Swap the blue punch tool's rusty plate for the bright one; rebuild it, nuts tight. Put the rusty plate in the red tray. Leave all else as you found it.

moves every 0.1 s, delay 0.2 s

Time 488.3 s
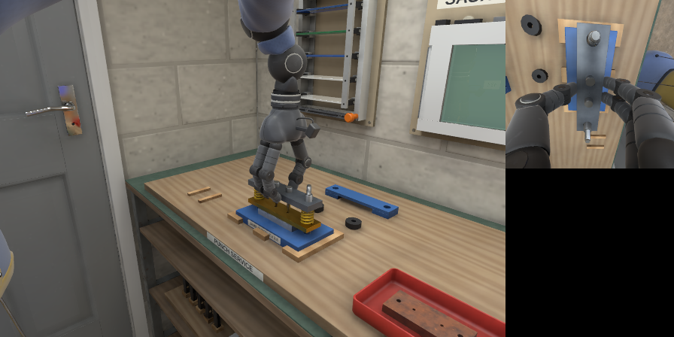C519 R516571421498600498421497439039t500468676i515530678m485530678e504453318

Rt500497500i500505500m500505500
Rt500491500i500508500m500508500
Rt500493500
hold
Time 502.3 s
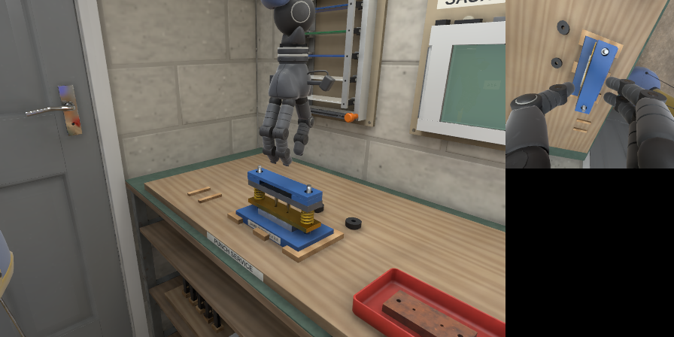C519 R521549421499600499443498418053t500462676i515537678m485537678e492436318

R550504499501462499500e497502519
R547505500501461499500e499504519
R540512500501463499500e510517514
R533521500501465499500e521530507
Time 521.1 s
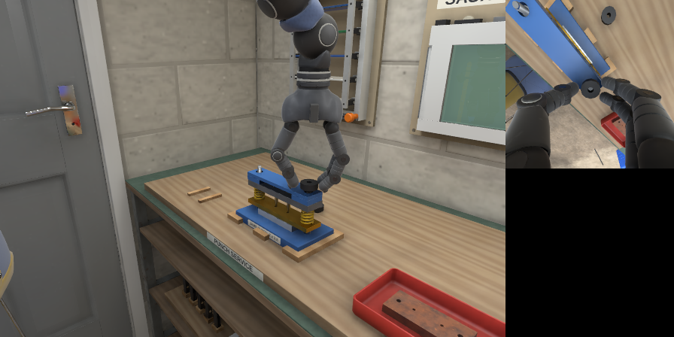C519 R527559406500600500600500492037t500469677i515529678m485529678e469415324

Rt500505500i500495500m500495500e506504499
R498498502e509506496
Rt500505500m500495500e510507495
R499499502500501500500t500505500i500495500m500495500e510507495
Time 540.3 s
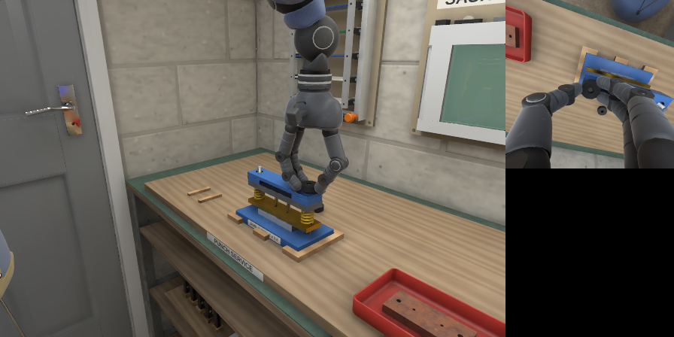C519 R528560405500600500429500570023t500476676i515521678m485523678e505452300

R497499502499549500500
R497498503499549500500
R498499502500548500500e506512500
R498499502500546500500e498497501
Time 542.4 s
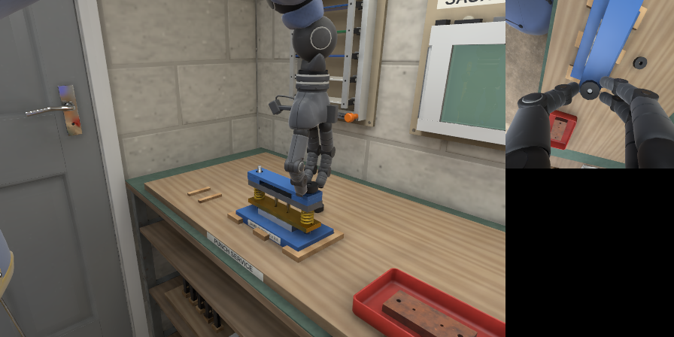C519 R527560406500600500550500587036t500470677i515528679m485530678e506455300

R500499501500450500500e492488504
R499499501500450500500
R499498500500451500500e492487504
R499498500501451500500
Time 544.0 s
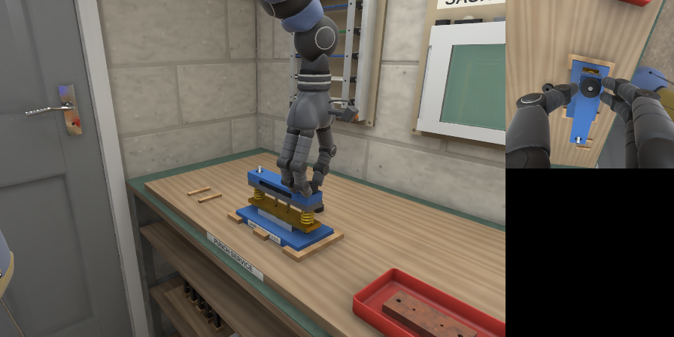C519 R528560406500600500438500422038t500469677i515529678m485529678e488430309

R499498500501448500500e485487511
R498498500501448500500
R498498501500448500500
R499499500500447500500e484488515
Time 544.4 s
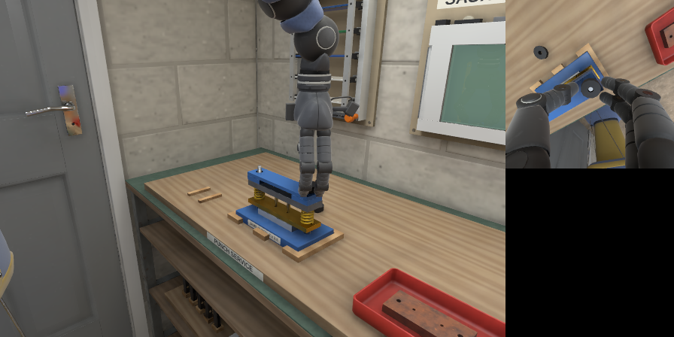C519 R527560406500600500510500400038t500469677i515529678m485529678e482424314

R499499500501446500500
R498499500501447500500
R498498500501450500500
R499498500500456500500
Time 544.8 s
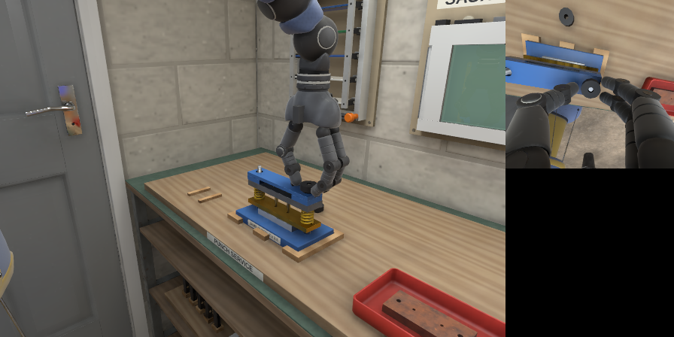C519 R527560406500600500577500437038t500469677i515529678m485529678e474418320

R499498501500474500500e497499506
R499499501500491500500
hold
hold
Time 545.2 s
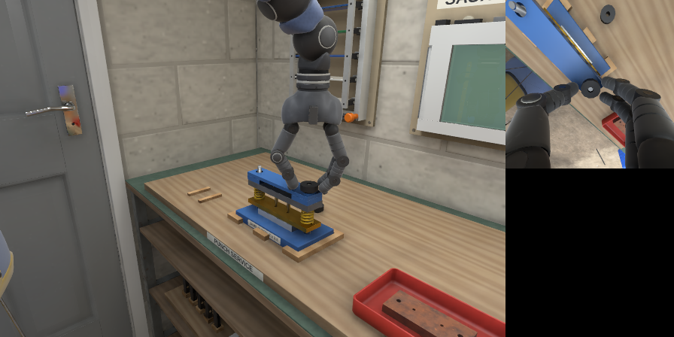C519 R527560406500600500600500491038t500469677i515529678m485529678e469415324

Rt500505500i500494500m500494500e506504497
R498498501500501500500e509506494
Rt500505500i500494500m500494500e510507494
R498498500500501500500t500505500i500494500m500499500e510507494
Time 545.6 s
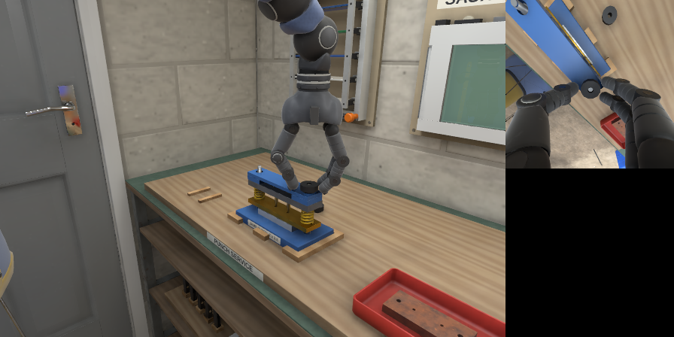C519 R527560406500600500600500493036t500470677i515529678m485529678e470415324

R498498501500502500500t500505500i500494500e510507494
R498499501500503500500t500501499i500498499m500498499e512508494
R498499501500507499500t500504498i500495498m500493498e516512491
R499499501499513499500t500508497i500493497m500490497e522517486
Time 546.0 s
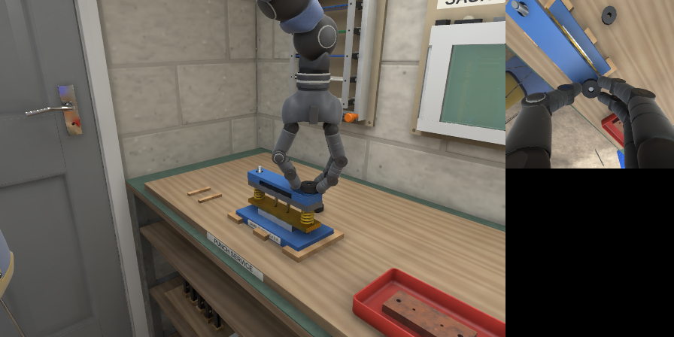C519 R527560406499600500600501491026t500475677i515523679m485526679e473417320

R499499501499524500500i500492497e535530478
R498499501500534500500t500509497i500492497m500491497e544540473
R499499501500543500500t500510497i500491497m500490497
R499498501499549500500t500511496i500490497m500489497
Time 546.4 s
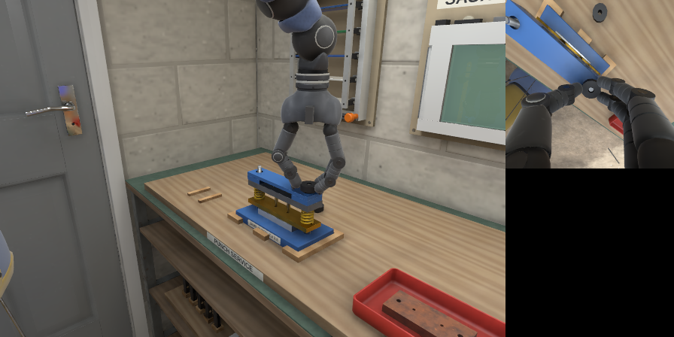C519 R527560406500600500596500471024t500476676i515522678m485524678e482424313

R498498502499551500500
R498499501500551500500
R499498501500551500500
R499498501499551500500
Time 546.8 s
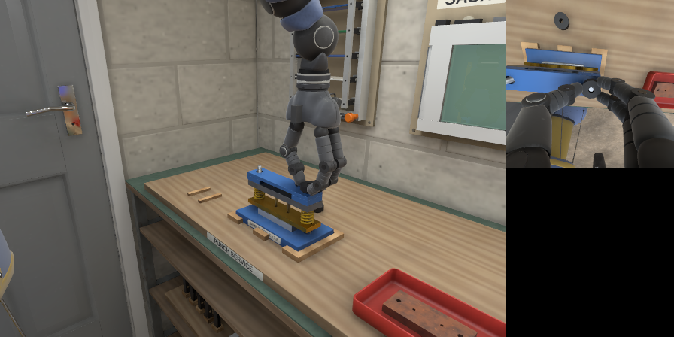C519 R527560406500600500548500412023t500477676i515522678m485524678e494437305

R498499501499551500500
R498498501499550500500e511515497
R498498501500547500500e505507499
R498498501500544500500
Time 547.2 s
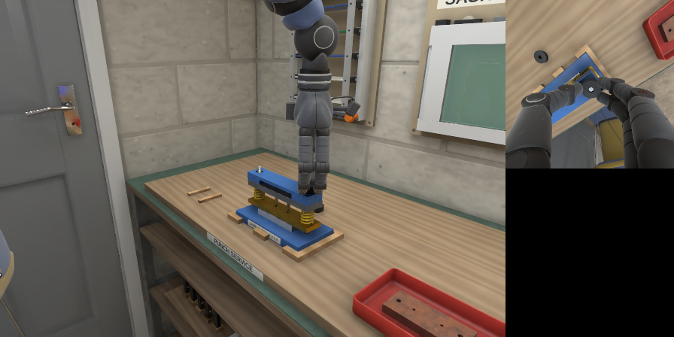C519 R528560406500600500483500401023t500477676i515521678m485523678e499443304

R498498501499545500500e507511499
R498498501499548500500
R498498501499550500500
R498498501500551500500e509515497
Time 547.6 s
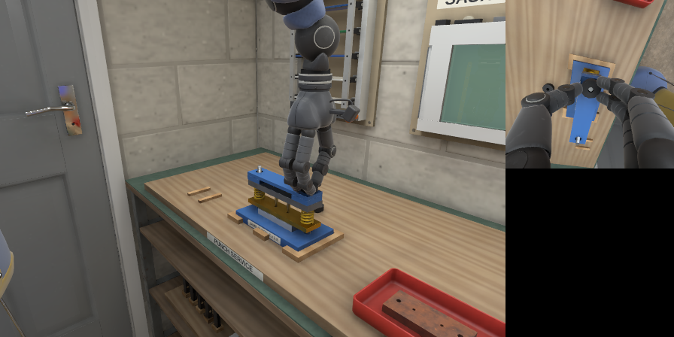C519 R528560406500600500419500441023t500476676i515521678m485523678e502448302

R498498501500551500500
R497498501500551500500
R498498502499550500500e508513500
R498498502499549500500
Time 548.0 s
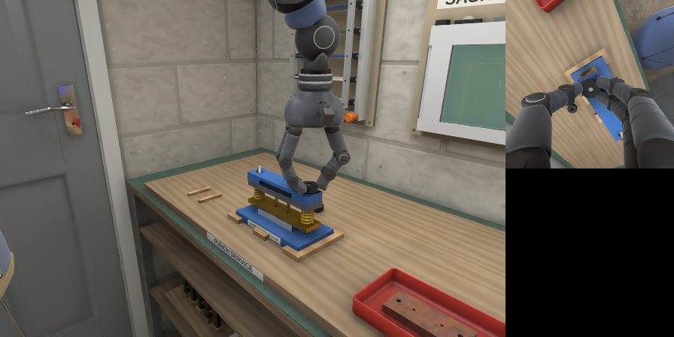C519 R528560405500600500401500512023t500476676i515521678m485523678e506454300

R498498502500543500500e502504501
R498498502500533500500e494490502
R498498502500525500500e488480505
R498498502500522500500e486477506
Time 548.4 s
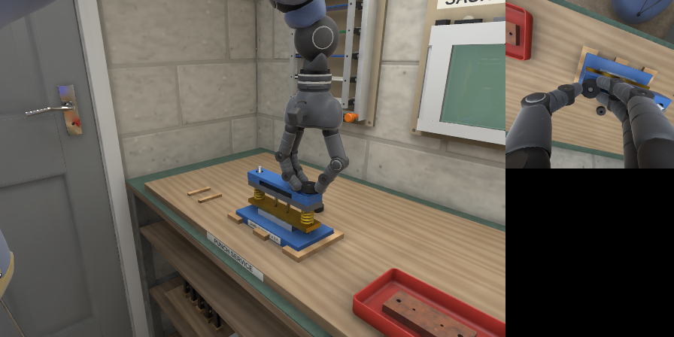C519 R528560405500600500425500567023t500476676i515521678m485523678e507456300

R498498501500522500500e490484504
R498498501500522500500
R499498501500522500500
R499498501500522500500
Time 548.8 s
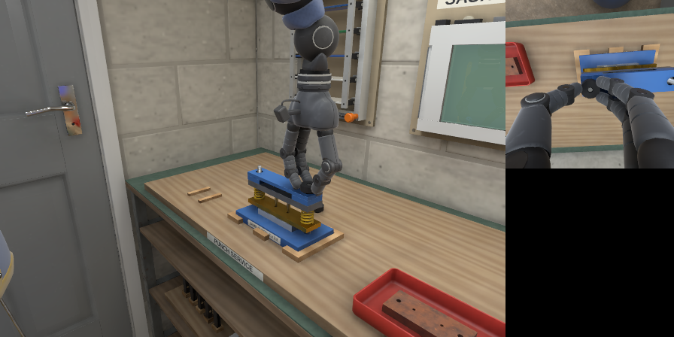C519 R527560405500600500453500588023t500475676i515520678m485522678e502448302

R498498501500522499500e500499501
R498498501500522499500e494491503
R498498501500522500500
R498498501500522500500e502504500
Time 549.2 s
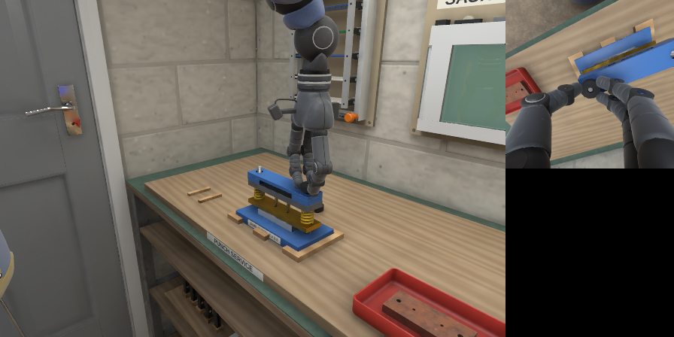C519 R527560405500600500484500599023t500475676i515520678m485522678e503449302

R499498501500519500500
R498498501500513500500
R499498501500509500500
R499499501500498500500
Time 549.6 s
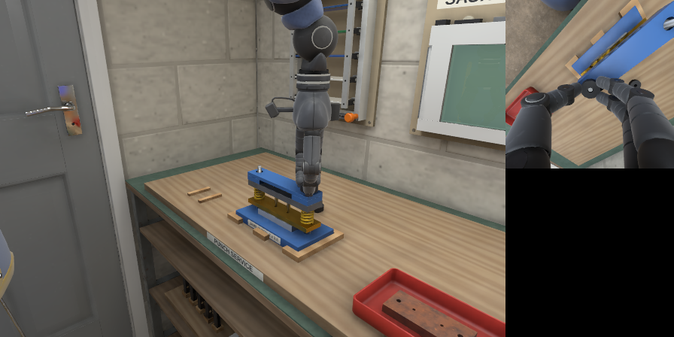C519 R527560405500600500517500599023t500475676i515520678m485522678e502448302

hold
hold
hold
hold
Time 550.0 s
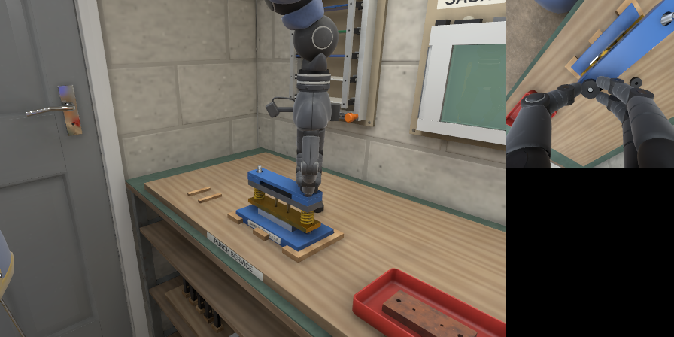C519 R527560405500600500517500599025t500474676i515521678m485523678e502448302

Rt500509497i500494498m500494498
Rt500503499i500498499m500498499
Rt500499500i500501500m500501500
Rt500498500i500502500m500502500
Rt500497500i500504500m500504500
Rt500496500i500506500m500505500
Rt500486500i500516500m500514500
Rt500489500i500513500m500512500
Rt500493500m500508500
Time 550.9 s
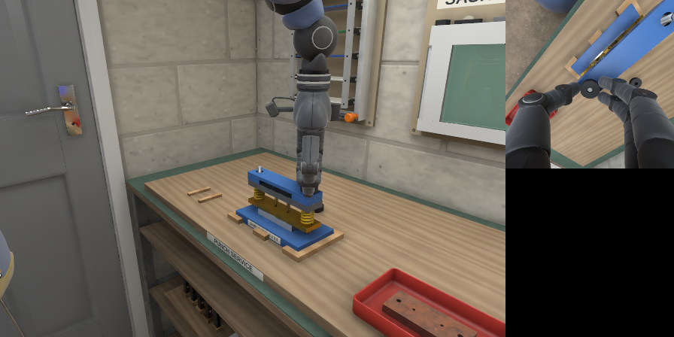C519 R527560405500600500517500599037t500468676i515528678m485529678e502448302

hold
R499498500
R499495500500499500500
R498487500500496500500
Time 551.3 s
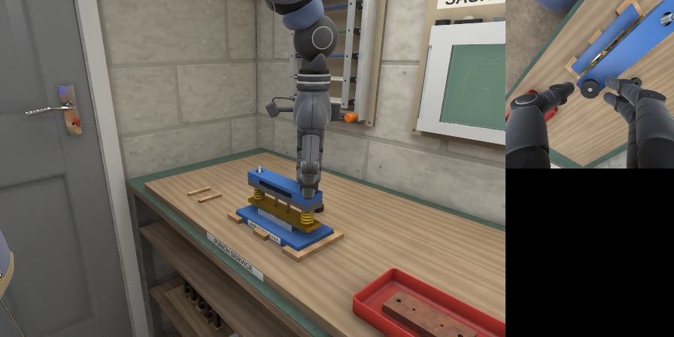C519 R527560405500600500517500599053t500461676i515537678m485537678e502448302

R499479501500493500500
R499475504500486499500e489484505
R500477507500479500500e488483509
R503484514500472500500e489486517
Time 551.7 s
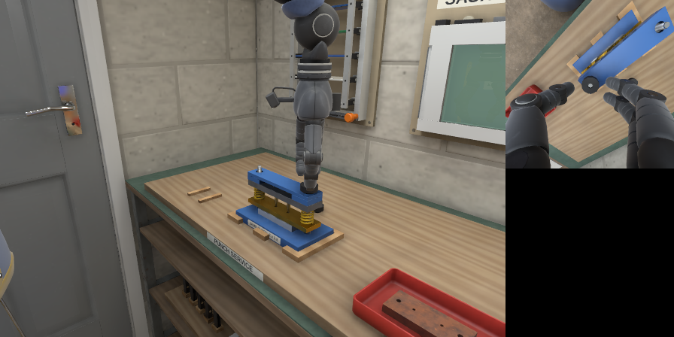C519 R527554405500600500509500600053t500461677i515537678m485537678e501446301

R506493521500465500500
R508499526500458500500
R508501528500454500500e490493534
R507501528501451499500e487491534
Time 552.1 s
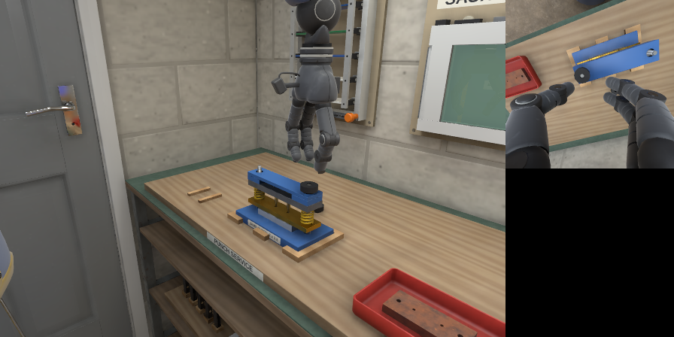C519 R529549412500600500464500593053t500461677i515537678m485537678e496439308

R507500526501450499500e487492532
R507500524501449499500e487493531
R507502524501449500500e486493531
R507503524501449500500
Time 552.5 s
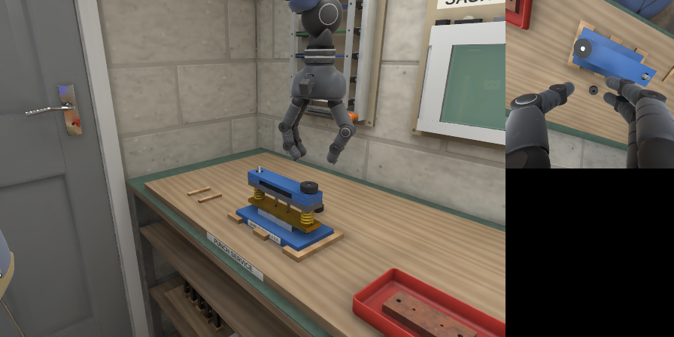C519 R533550423500600500411500546053t500461677i515537678m485537678e490435322

R507503524501448499500
R506506524501447499500
R505509523501447500500e485500533
R505515519501447500500e487502531
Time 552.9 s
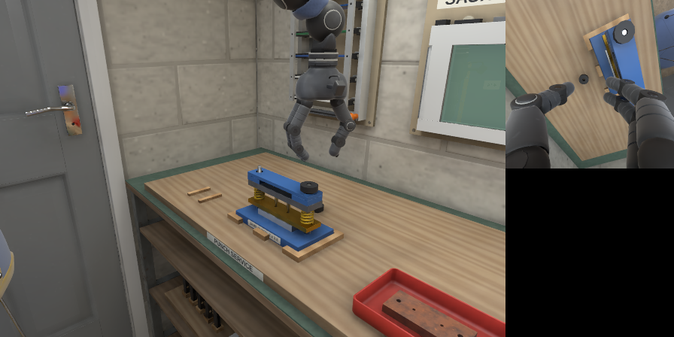C519 R537552433500600500404500472053t500461677i515537678m485537678e484432336

R504520515501447500500e490504527
R502526509501447500500
R500529505501448499500
R499533502502453499500e505513512
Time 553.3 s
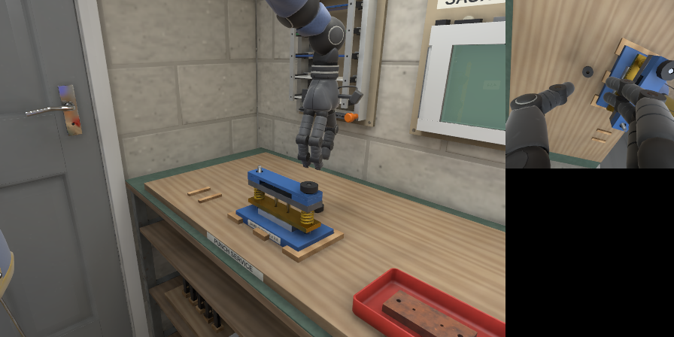C519 R539561441499600499461499408053t500461677i515537678m485537678e476432351

R498536501501460500500e518522504
R499533500501470500500e523524500
R499525500501480500500e519520499
R498513500500490500500e511513499
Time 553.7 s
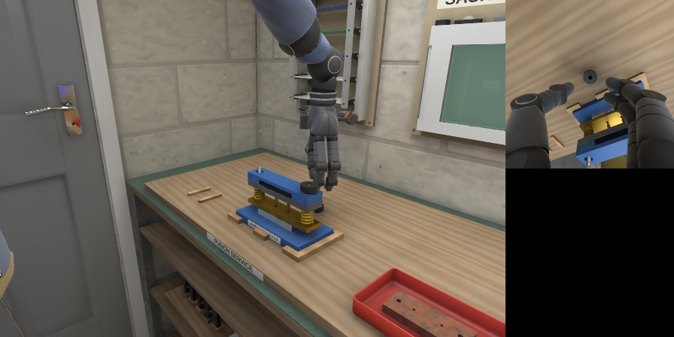C519 R539574442499600500516500401053t500461677i515537678m485537678e478437354

R498503500500497499500
hold
R499498500500500500500
hold
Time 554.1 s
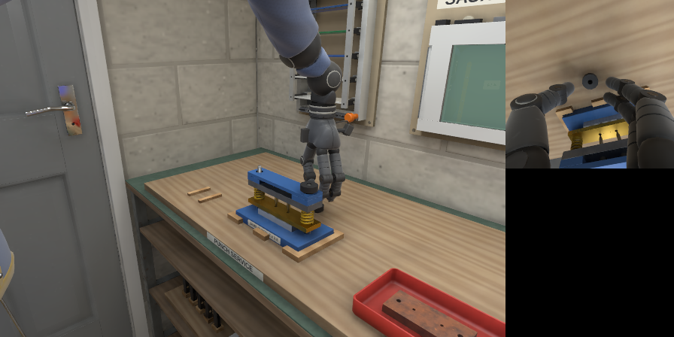C519 R540580441500600500529500404053t500461677i515537678m485537678e483441354

R499500501t500502500i500497500m500497500
R499504501t500505500i500495500m500495500
R498509501i500495500e510513501
R499513501t500501500i500499500m500499500e515518498
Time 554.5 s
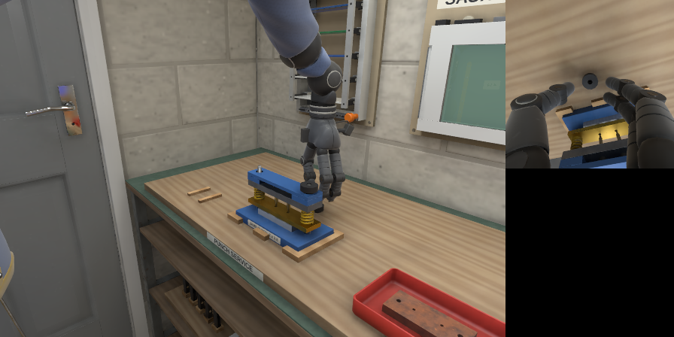C519 R540580442500600500529500404051t500462677i515536678m485536678e483441354

R500515500t500505499i500496499m500496499e518521497
R499515500t500502500i500498500m500498500e516520497
R498513500t500506499i500495499m500495499e513517499
R498507501t500499500i500501500m500501500e508512501
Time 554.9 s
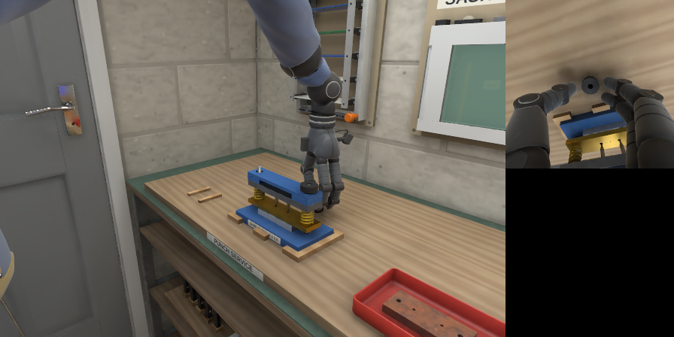C519 R540586441499600500529500404042t500467676i515532678m485531678e488447352

R499501501
hold
Rt500499501
Rt500501500i500498500m500498500
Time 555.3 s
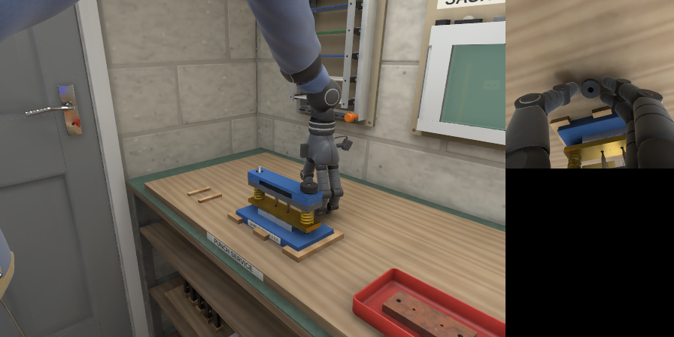C519 R540589442499600500529500404041t500468676i515531678m485531678e491450351

Rt500504500i500496500m500496500
R498499500t500505500e506508499
Ri500496500m500496500e508510497
Rt500504500i500496500m500496500
Rt500504500i500496500m500496500e505507500
Rt500504500i500496500m500496500
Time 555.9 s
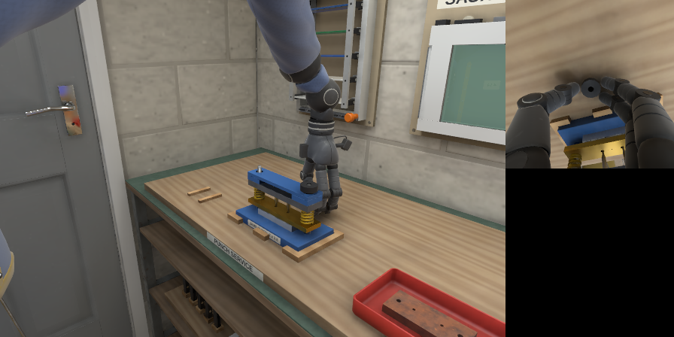C519 R539589442500600500529500404034t500471676i515528678m485528678e493452350

Rt500504500i500496500m500496500
Rt500499500i500496500m500501500
Rt500501500i500501500m500499500
Rt500505498i500498499m500497499
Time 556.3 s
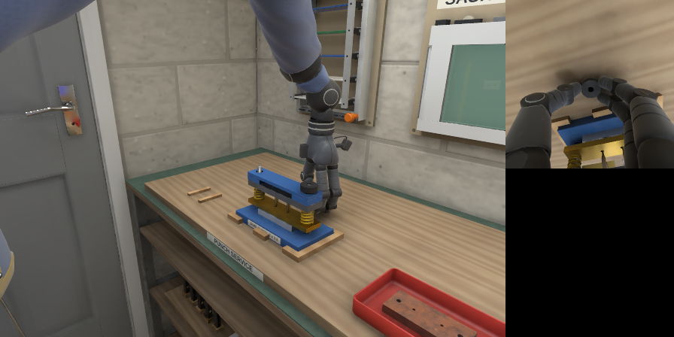C519 R539589442499600500529500404027t500474677i515523678m485524678e493453350

Rt500507498m500496499
R499492501500498500500t500505498m500497499e502503499
R499483501500495500500t500505499i500497499m500496499e504503495
R499469500500490500500i500496499m500495499e504500491
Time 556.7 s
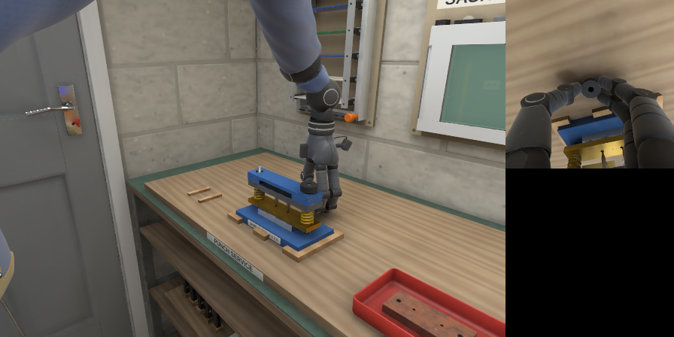C519 R539589442500600500529500404026t500475676i515523678m485525678e493453350

R499457500500485500500e503497489
R499449501500480500500t500506498i500495499m500494498e494487494
R498447501500476500500t500507497m500494498
R494450500500474500500t500508497i500494498m500493498
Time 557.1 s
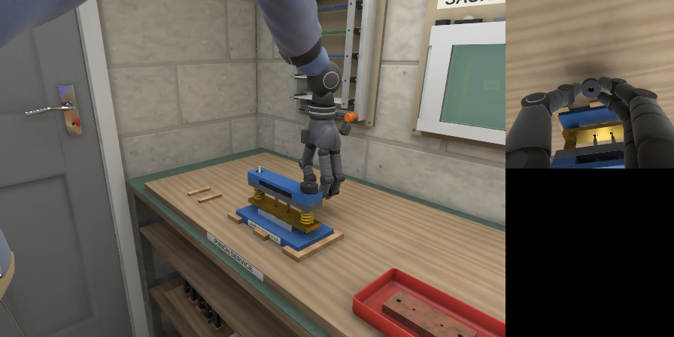C519 R539577441500600501542501409026t500475676i515523678m485524678e494451345

R490455498499472500500
R480465494499472500500
R470473492500472500500
R462483488500472500500
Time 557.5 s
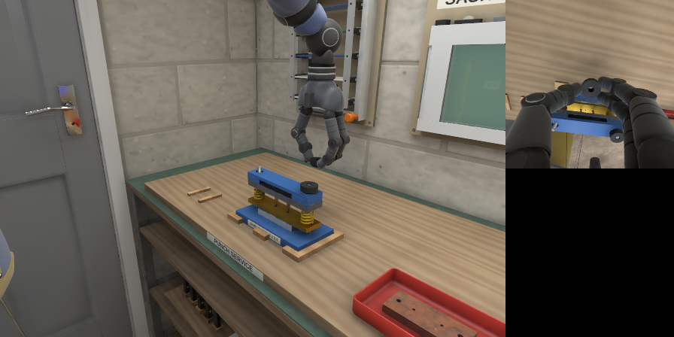C519 R537557441500600500572500431025t500476676i515523678m485524678e485438344

R456492487500473500500
R453498487500475501500
R453498487500478501500
R460499488500483501500
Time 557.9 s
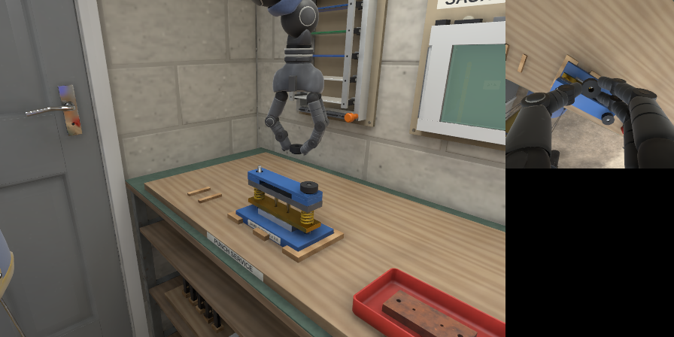C519 R522549436501600500594499466025t500476676i515523677m485524678e476426337

R469501491499487501500
R481506495499492501500
R489512498500495501500
R495510499
